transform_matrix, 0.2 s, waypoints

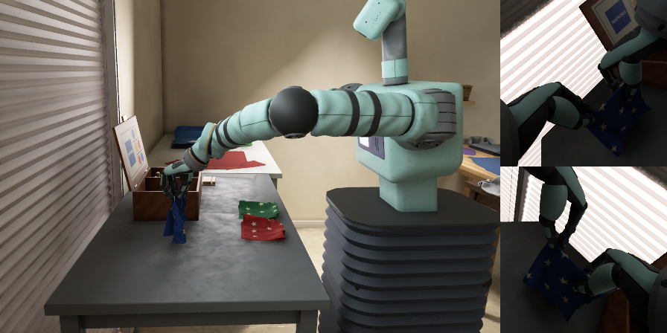R 622 -68 127, 6 24 -97, 98 19 11, 0, tips 12 29 106, 18 40 105, 2 40 106. L 626 4 153, 7 -22 -97, -98 18 -11, 0, tips 14 -30 105, 19 -42 105, 4 -44 105. Base. Camera 520 1014 478, -9 -97 -24, -100 8 3
right matrix: -0.207 0.976 0.060 0.622 0.953 0.188 0.238 -0.068 0.221 0.107 -0.970 0.127; gripper: 0.000; thumb: 0.012 0.029 0.106; index: 0.018 0.040 0.105; middle: 0.002 0.040 0.106
left matrix: -0.202 -0.977 0.073 0.626 -0.959 0.183 -0.217 0.004 0.198 -0.114 -0.974 0.153; gripper: 0.000; thumb: 0.014 -0.030 0.105; index: 0.019 -0.042 0.105; middle: 0.004 -0.044 0.105
base: 0.000 0.000 0.000

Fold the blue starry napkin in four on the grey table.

right matrix: -0.206 0.977 0.063 0.624 0.955 0.186 0.231 -0.069 0.214 0.108 -0.971 0.128; thumb: 0.015 0.054 0.096; index: 0.016 0.027 0.099; middle: 0.005 0.031 0.102
left matrix: -0.203 -0.976 0.076 0.626 -0.957 0.181 -0.228 0.004 0.209 -0.119 -0.971 0.153; thumb: 0.015 -0.052 0.096; index: 0.016 -0.027 0.099; middle: 0.004 -0.038 0.102
